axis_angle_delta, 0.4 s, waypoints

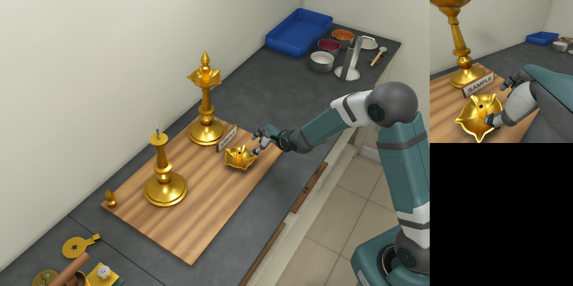R 144 -587 101, 52 -37 -77, -58 -81 0, 40, tips 15 9 125, 16 84 126, 7 44 74. Base. Camera 685 193 1045, -32 -63 -71, -89 45 0

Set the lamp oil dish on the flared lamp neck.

position: 2.1 -1.4 -3.1; rotation: 0.00 0.00 1.00 1.7; gripper: 3.2; thumb: 0.0 0.6 0.0; index: 0.0 -1.0 0.0; middle: 0.0 -0.1 -0.1
base: 0.0 0.0 0.0
